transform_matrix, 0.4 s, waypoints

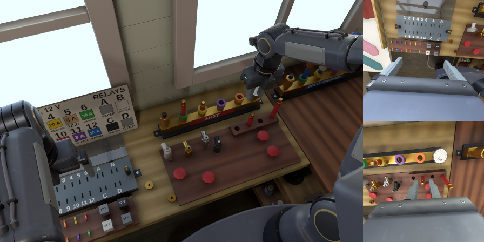R 477 -223 151, 0 1 -100, 0 -100 -1, 28. L 337 350 278, 0 0 -100, 0 -100 0, 110. Base. Camera 38 193 884, 49 -19 -85, -35 -94 1
right matrix: 1.000 -0.001 0.004 0.477 -0.001 -1.000 0.005 -0.223 0.004 -0.005 -1.000 0.151; gripper: 0.028
left matrix: 1.000 0.000 -0.002 0.337 0.000 -1.000 -0.001 0.350 -0.002 0.001 -1.000 0.278; gripper: 0.110
base: 0.000 0.000 0.000

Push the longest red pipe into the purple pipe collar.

right matrix: 1.000 -0.001 0.000 0.444 -0.001 -1.000 0.002 -0.306 0.000 -0.002 -1.000 0.150
left matrix: 1.000 0.000 -0.001 0.337 0.000 -1.000 0.000 0.349 -0.001 0.000 -1.000 0.278
